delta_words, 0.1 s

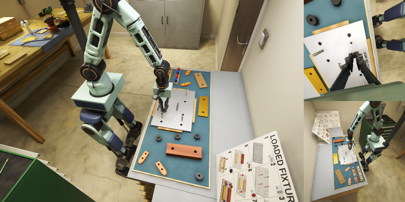R 12 725 636, 0 100 0, -97 0 25, 10. Base. Camera 786, -6 72 69, 100 8 0

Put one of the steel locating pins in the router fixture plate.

R down 5 close 10 B500500500
